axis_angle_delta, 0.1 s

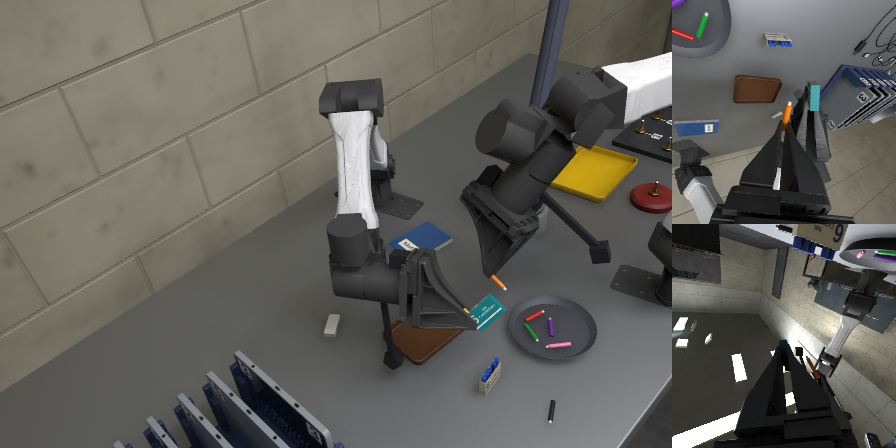R 393 91 139, -30 95 3, -88 -26 -39, 9. L 328 93 189, 38 -43 -82, 90 -3 44, 6. Camera 909 357 792, -57 -54 -62, -59 79 -14

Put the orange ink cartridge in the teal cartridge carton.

right position: 0.0 0.0 0.0; rotation: -0.40 0.77 0.50 0.1; gripper: 0.7
left position: 2.1 -1.6 2.4; rotation: -0.70 -0.01 0.72 12.2; gripper: 0.3
